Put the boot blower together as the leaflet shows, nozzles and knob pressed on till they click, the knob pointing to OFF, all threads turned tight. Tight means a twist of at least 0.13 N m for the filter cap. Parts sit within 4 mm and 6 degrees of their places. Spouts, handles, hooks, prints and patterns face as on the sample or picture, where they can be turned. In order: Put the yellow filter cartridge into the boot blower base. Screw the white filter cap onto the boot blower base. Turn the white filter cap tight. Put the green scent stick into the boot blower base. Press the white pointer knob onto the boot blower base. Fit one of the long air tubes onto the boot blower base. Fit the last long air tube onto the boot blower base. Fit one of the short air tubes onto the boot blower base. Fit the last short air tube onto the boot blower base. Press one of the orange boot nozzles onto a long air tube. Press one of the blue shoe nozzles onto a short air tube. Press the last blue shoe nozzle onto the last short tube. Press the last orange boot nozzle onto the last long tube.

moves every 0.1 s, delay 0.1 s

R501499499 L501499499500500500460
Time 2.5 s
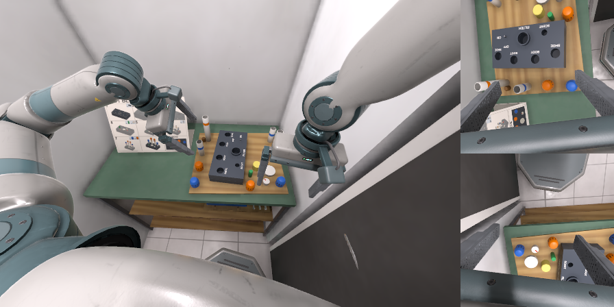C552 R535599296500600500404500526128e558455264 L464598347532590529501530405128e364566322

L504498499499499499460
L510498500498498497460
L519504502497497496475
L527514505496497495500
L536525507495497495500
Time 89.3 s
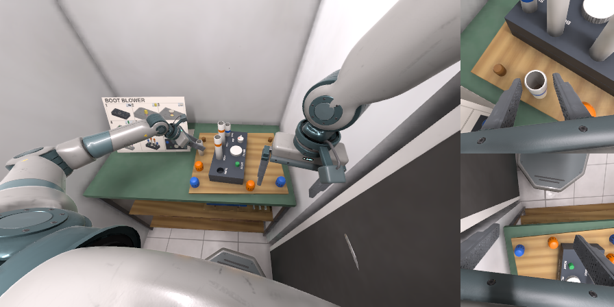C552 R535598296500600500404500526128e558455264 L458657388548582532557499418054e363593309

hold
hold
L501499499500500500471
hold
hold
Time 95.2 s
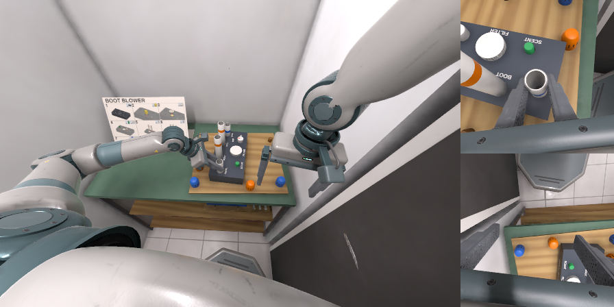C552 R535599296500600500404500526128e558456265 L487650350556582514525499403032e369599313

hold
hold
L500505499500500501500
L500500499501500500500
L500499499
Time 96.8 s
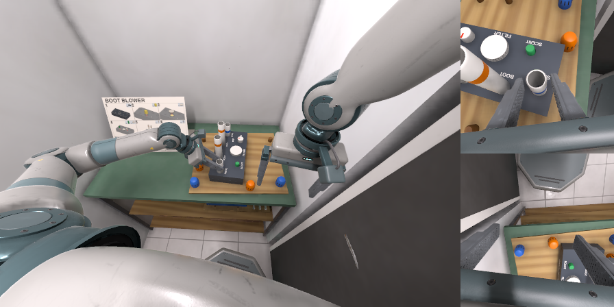C552 R535598296500600500404500526128e558455264 L485644349556581514526499403046e368597313

L504450492500513503500
L522473489500518504500
L539502485500520504518
L551527483500521504500
L554537482501520504500
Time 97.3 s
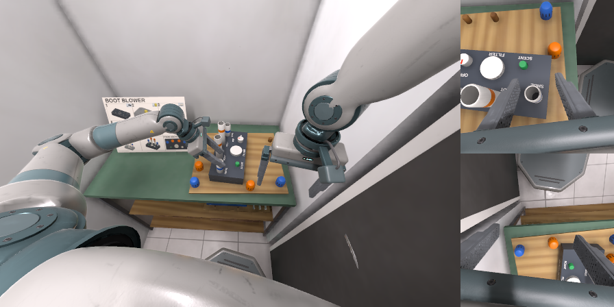C552 R535598296500600500404500526128e558455264 L492633345554584504507500400064e373591321

L555539481501520504500
L553539481501520504500
L550536482501520504500
L545534484501520504500
L534531487501520504500
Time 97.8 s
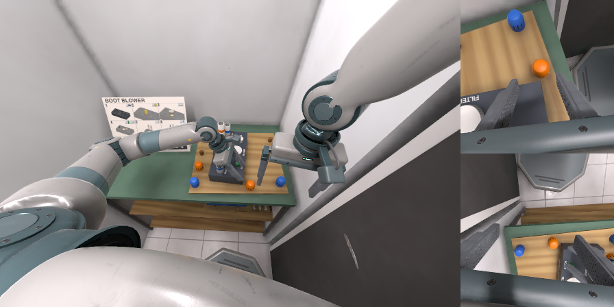C552 R535598296500600500404500526128e558455264 L513649338548587489477500403064e396604331

L523528490501519504500
L512519494501514503500
hold
hold
hold
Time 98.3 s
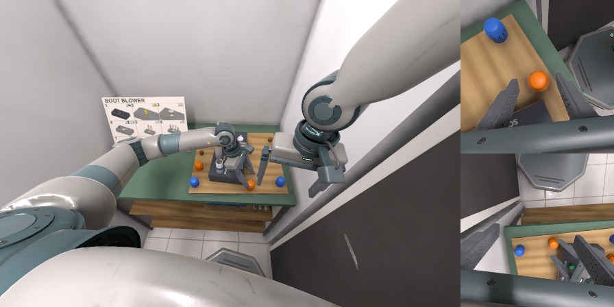C552 R535598296500600500404500526128e557455264 L521658335541589480458499409064e410607335

L501499499
hold
L502506498
L505519497
L507530495
L508535495
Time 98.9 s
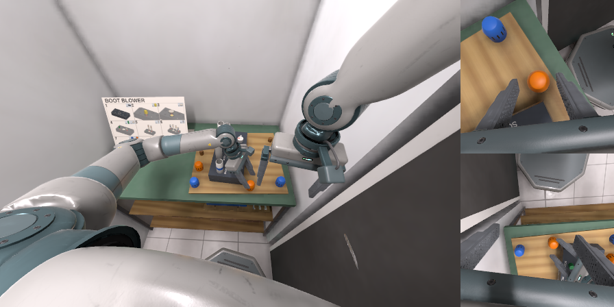C552 R535598296500600500404500526128e558455264 L521662335541589480457500410064e410608334

L507530495
L504521497
L503511497
hold
L501501499
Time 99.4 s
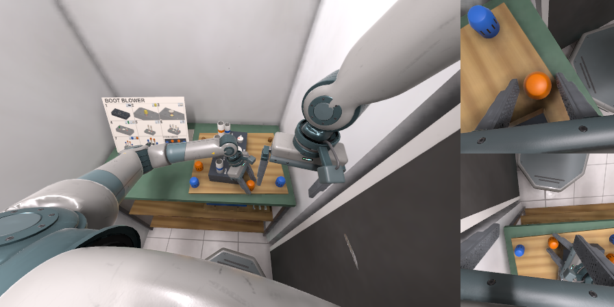C552 R535598296500600500404500526128e558455264 L524672334541589480457500410064e412614331

hold
L500500499500500500468
hold
hold
hold
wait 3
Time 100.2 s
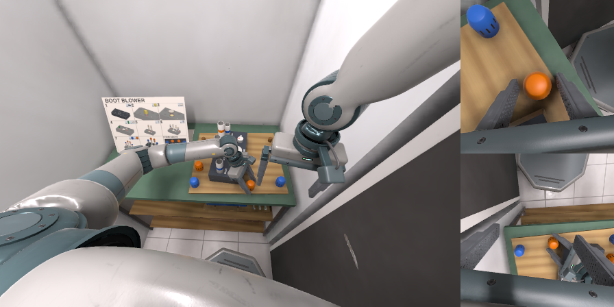C552 R535598296500600500404500526128e558455264 L524672334541589480457500410055e413614331

hold
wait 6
L500490499501500500500
L500480499501499500500
L500467500501495500500
L500457500501490500500
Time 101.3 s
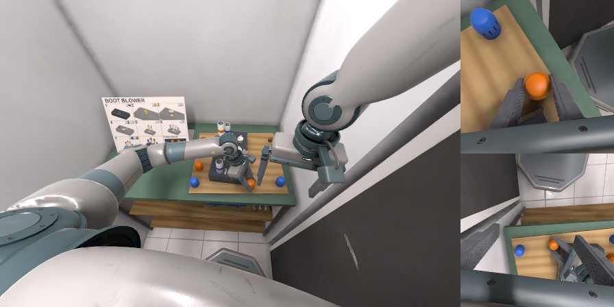C552 R535598296500600500404500526128e558455264 L523669334541589481458500409042e412613331

L500448501500486500500
L500440502500484500500
L497435505500483500500
L492435508500483500500
L482440517500483500500e486468513
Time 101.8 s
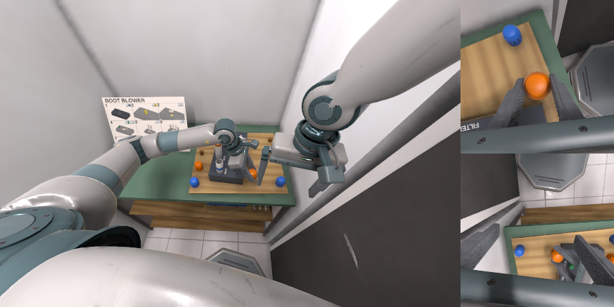C552 R535598296500600500404500526128e558455264 L523646335544589491478501402042e411606336

L471448525500484500500
L463455533500484500500
L458459536499484500500
L457461538500483500500
L456462538500483500500
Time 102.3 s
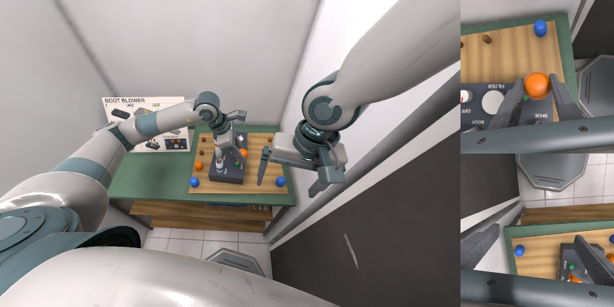C552 R535599296500600500404500526128e558455264 L510626347545589501501500400042e401594339

L456462538500483500500
L456462537500483501500
L457465538500483501500
L459473535500483500500
L470493526501483500500
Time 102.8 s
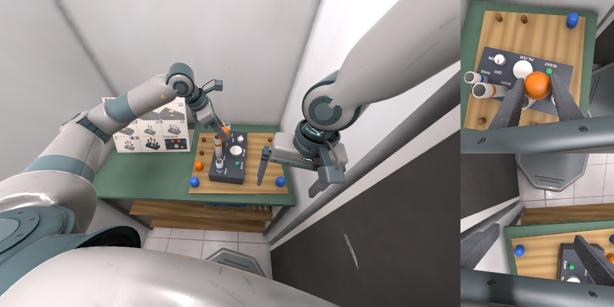C552 R535599296500600500404500526128e558455264 L492611364544589512526500403042e387583336

L481514516501484500500
L492526507501489501500
L498526502
L500517500500498500500
hold
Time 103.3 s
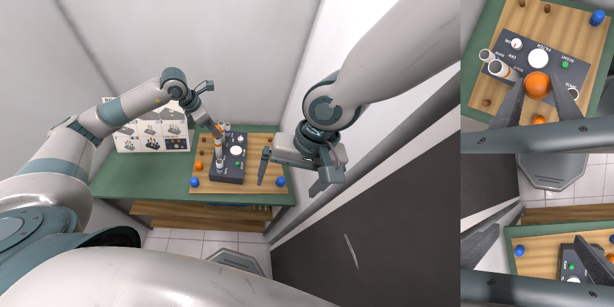C552 R535598296500600500404500526128e558455264 L485617370541589519542501409042e382583332

hold
hold
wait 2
L502500499
L502501500
L502503500499500501500
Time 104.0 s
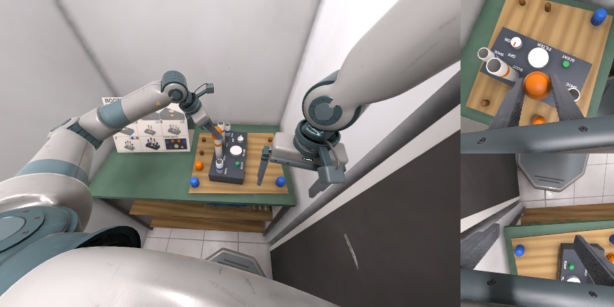C552 R535599296500600500404500526128e558455264 L485618370541589519542500409042e381584331

L501504499
L501505499
L501506498
L501507498
L501507498
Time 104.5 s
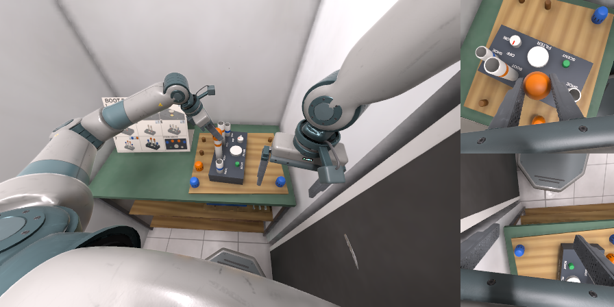C552 R535599296500600500404500526128e558455264 L485620370540590518542500409042e382585331

L501508498
L501510498
L500511499
L500513499499500502500
L500515499
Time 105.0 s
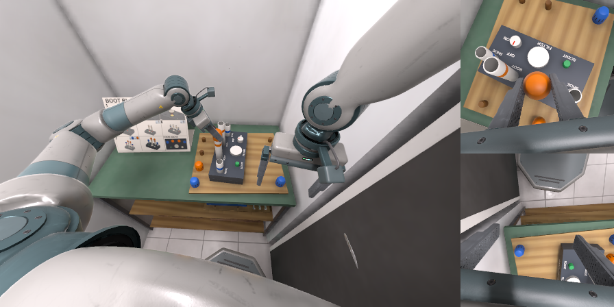C552 R535599296500600500404500526128e558455265 L485621371541589519542500409042e381586331

L500517498
L500519498
hold
hold
hold
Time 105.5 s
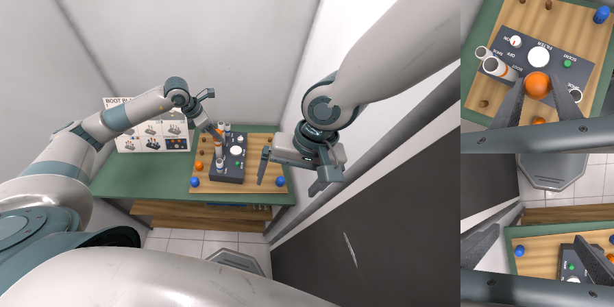C551 R535599297500600500404500526128e558456266 L485622371541589520542501409042e381587332

hold
hold
L501519499498500503500
L500521499
L500521499
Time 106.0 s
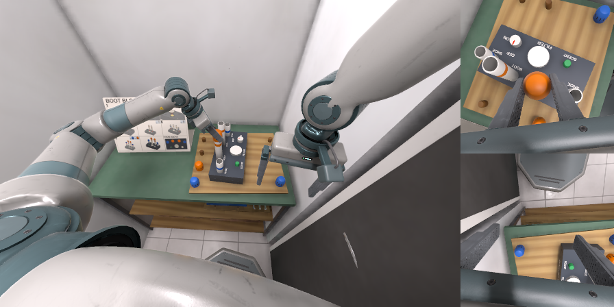C551 R535599297500600500404500526128e558456266 L485622371541589520542501409042e381587332

hold
hold
hold
hold
L500510498498500501500
L500501498499500500500
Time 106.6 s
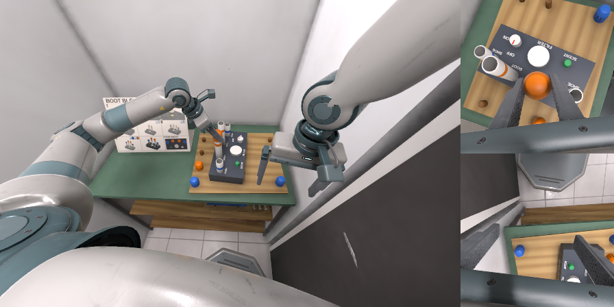C551 R535599297500600500404500526128e558456266 L485623372541589520542501409042e381587332

L501499498
L501499498499500500514
hold
hold
hold
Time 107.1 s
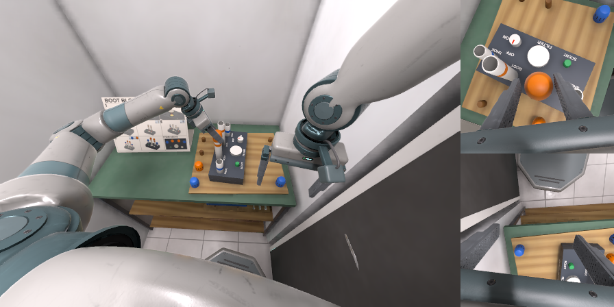C552 R535598296500600500404500526128e558455264 L485623370541589519542500409056e381587330

hold
hold
hold
hold
L499490498
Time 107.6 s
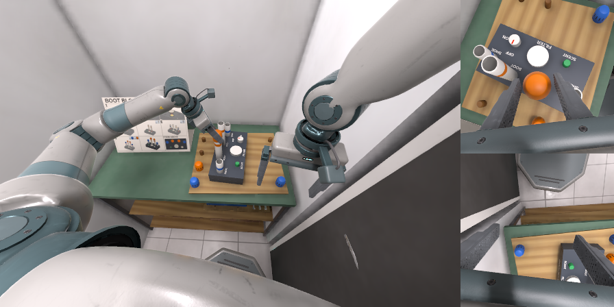C552 R535598296500600500404500526128e558455264 L485623370541589519542500409056e381587330

L496480497
L493466496
L493458495
L504454497501501500500
L518459498501502499500
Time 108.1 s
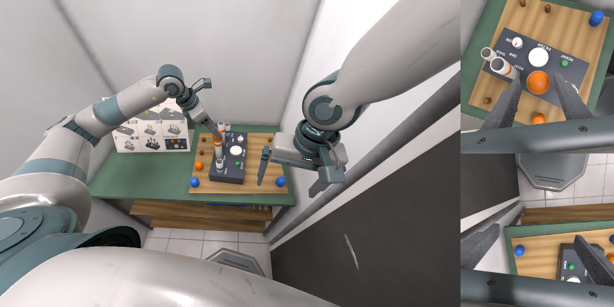C552 R535598296500600500404500526128e558455264 L483612369541589519542500409056e380582331

L538481501501503499500
L553505501501503498508e541508522
L561524498501503498500
L562533493501503498500
L561536487501503497500
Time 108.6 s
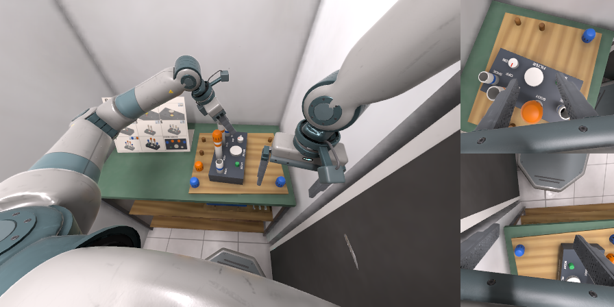C552 R535599296500600500404500526128e558455264 L500610369544588518538500408064e393581340

L560536483501503497500
L560536480501503497500
L559537477501503497500
L558537475502503497500
L557537472502503497500
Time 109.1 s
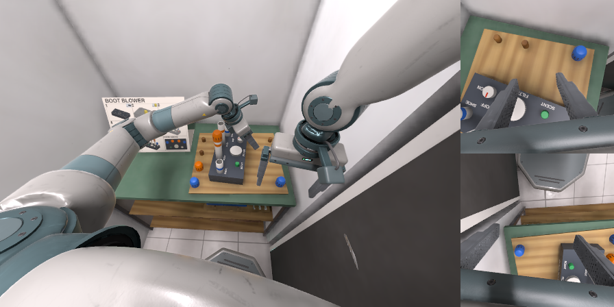C552 R535599296500600500404500526128e557455264 L525625362547586517534499406064e412593343

L555536470501503498500
L553536467501503498500
L550536462501503497500
L546536458501503497500
L539537461501503497500
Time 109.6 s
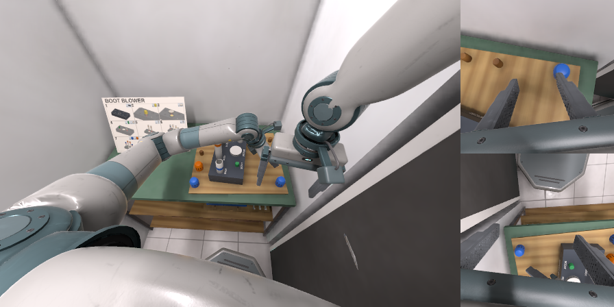C552 R534599296500600500404500526128e557455264 L547641349551585516530500405064e430606340

L530539467501503497500
L519539478501503497500
L509535487501503498500
L503524494501502498500
hold
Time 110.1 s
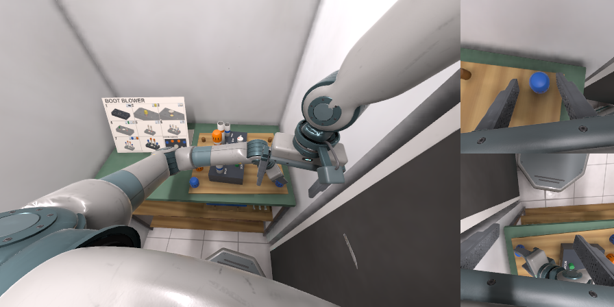C552 R534599296500600500404500526128e557455264 L557656339554583515526500403064e438618333

hold
hold
hold
L505512501
L509524502
L511533502500501500500
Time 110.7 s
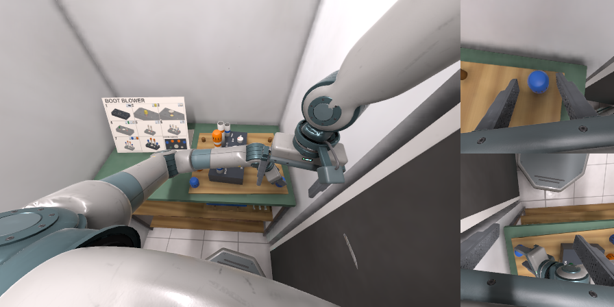C552 R535599296500600500404500526128e557455264 L557659339555582515526500403064e437620331

L510532502
L507524501
L505515500
hold
hold
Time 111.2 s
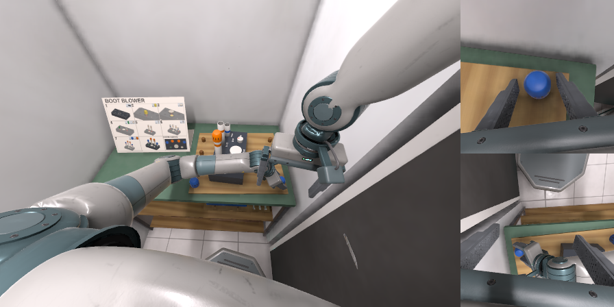C552 R534599296500600500404500526128e557455264 L561671340555582514525500403064e439624327

hold
L500500499500500500468
hold
hold
hold
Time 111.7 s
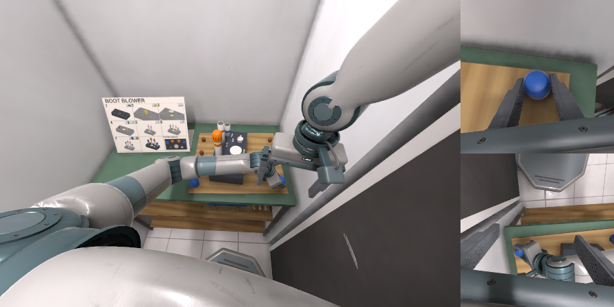C552 R535599296500600500404500526128e557455264 L561672340555582514525500403043e440624327

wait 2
L500490499500499500500
L498481500e499492508
L490471501e492487512
L479468502
L465467503
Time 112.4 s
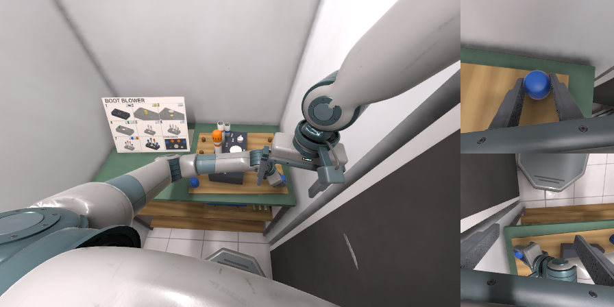C552 R534599296500600500404500526128e557455264 L560667340555582515526500403042e439622329

L454467504
L446467505
L443467506
L441466507
L441467506
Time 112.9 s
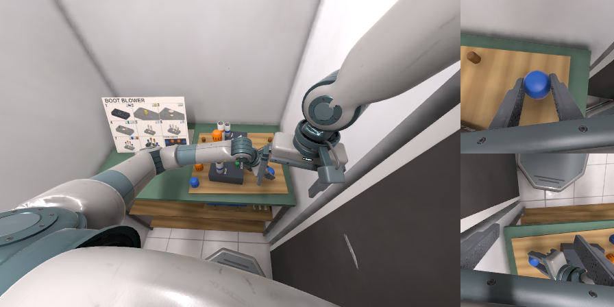C552 R535598296500600500404500526128e558455264 L542653342556582515526500403042e422615333

L441467506e441470500
L441467506e441467497
L441466506e441465494
L441466506e442465489
L441467506e442464485
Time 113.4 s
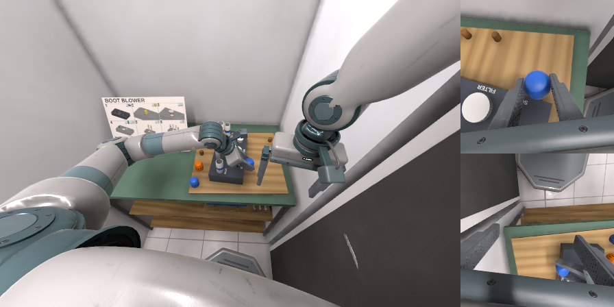C552 R535598296500600500404500526128e558455264 L518640345556582515526500403042e398603332

L441468506e443463481
L443471506e445463478
L446478505
L460497504
L475516501
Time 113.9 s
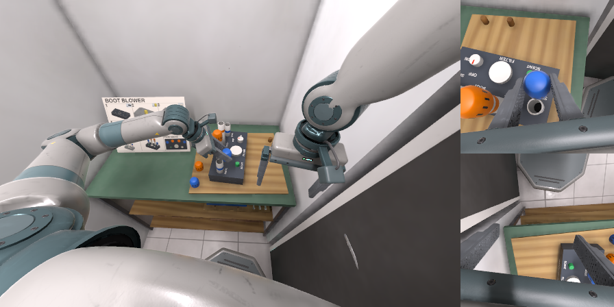C552 R535599296500600500404500526128e558455264 L493628349555582515526500403042e374588324

L490526500
L497525500
L500517499
hold
hold
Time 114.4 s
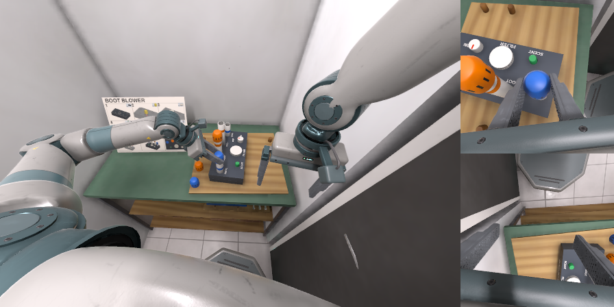C552 R535599296500600500404500526128e558455264 L487635350555582514526500403042e368589318

hold
L500499499
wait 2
L501500499500500499500
L502501499
L502503499
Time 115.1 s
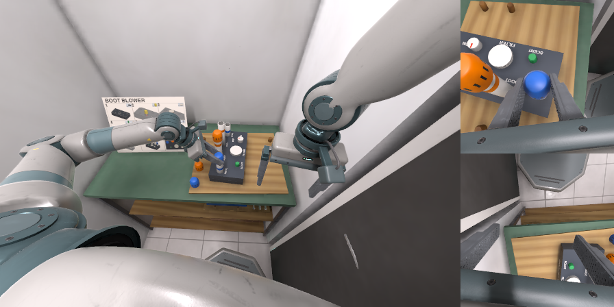C552 R535598296500600500404500526128e558455264 L487636349556582514526500403042e368589318

L501505499
L501506499
L501507499
L501507499
L500508499500500501500
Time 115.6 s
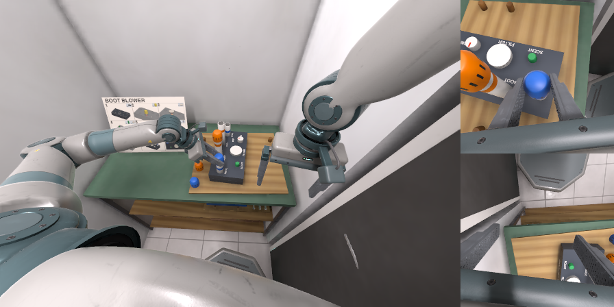C552 R535598296500600500404500526128e558455264 L487638350556581514526499403042e368590317

L500510499
L500512499
L500513499
L500515499
L500517499499499503500
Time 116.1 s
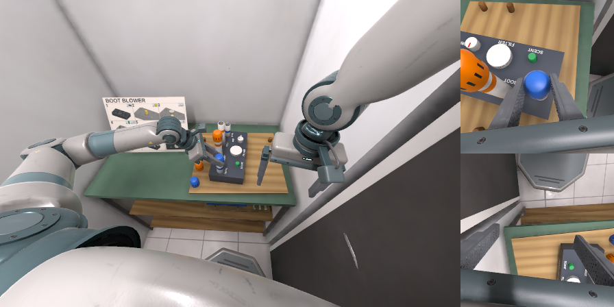C552 R535599296500600500404500526128e558456265 L487639350557581515525500403042e368591317

L500518499
L500518499
hold
hold
hold
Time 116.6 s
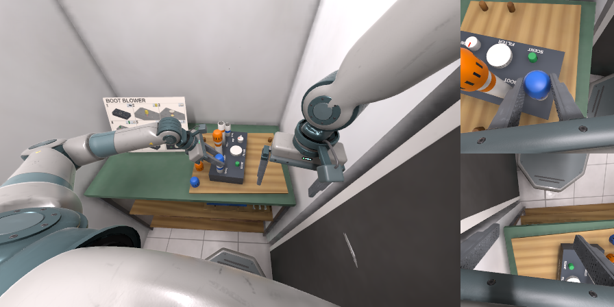C551 R535599297500600500404500526128e558456266 L487640351557581516526501403042e368592318

hold
L500519499
L500521499498500504500
L500521499
hold
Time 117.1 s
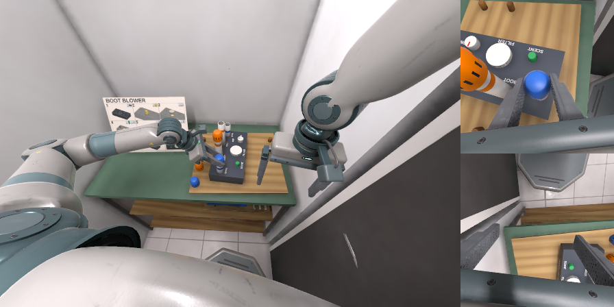C551 R535599297500600500404500526128e558456266 L487641351557581516526501403042e368592318

hold
L500510499499500502500
L500501499500500501500
L500499499
L500499499500500501514
hold
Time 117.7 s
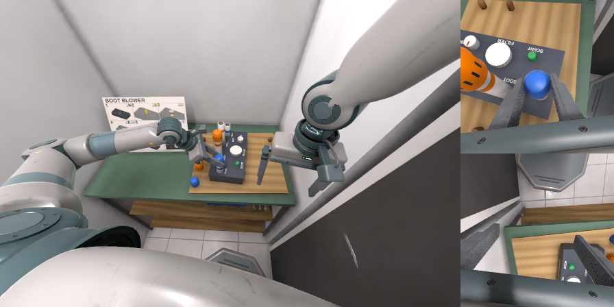C552 R535599296500600500404500526128e558456265 L487640350556581515526500403042e368592317

L500499498500500500500
hold
hold
hold
hold
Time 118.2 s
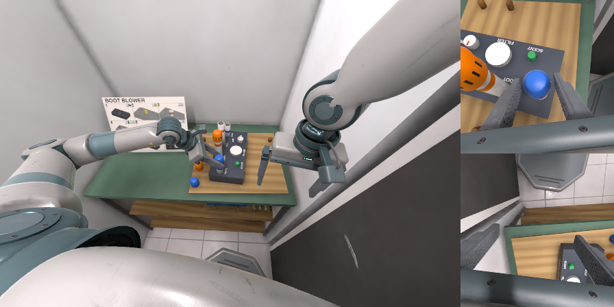C552 R535598296500600500404500526128e558455264 L487640350556581515526500403056e368592317

L499491498
L496481497
L492468496e492480502
L487463494500499501500e488475500
L479474491500498501500
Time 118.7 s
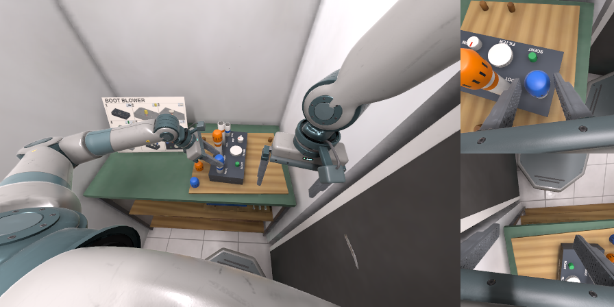C552 R535598296500600500404500526128e558455264 L486636349556581515526500403056e367589317

L469493489500496501500
L461517486500495501500
L455534484500494501508
L452543482499494502500
L452546482499494502500
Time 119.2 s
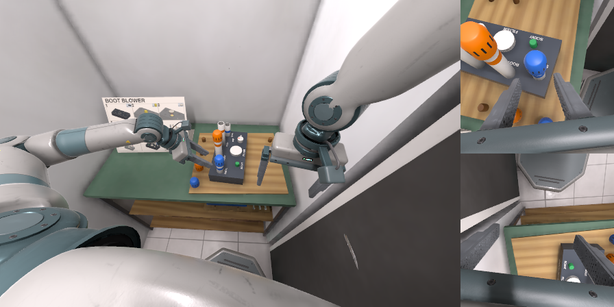C552 R535599296500600500404500526128e558455264 L473635345554582518531500405062e356581307

L455544483499494502500
L459541485500494502500
L468536488500494502500
L478531491500495501500
L488521494
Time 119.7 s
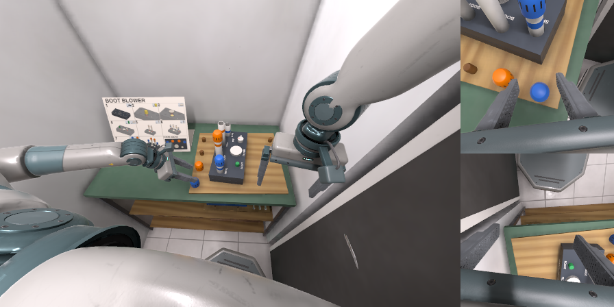C552 R535599296500600500404500526128e558456265 L455653340551583522539500408064e346574293

L495511497500498501500
hold
hold
hold
L505512501
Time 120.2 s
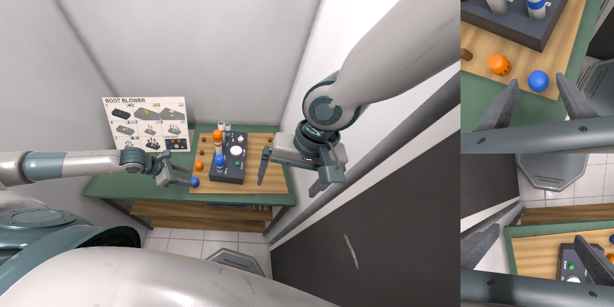C552 R535599296500600500404500526128e558456265 L452658338549584523542500409064e345574291

L508525503
L510534503499500500500
L510534503
L508525502e509519507
L505516501
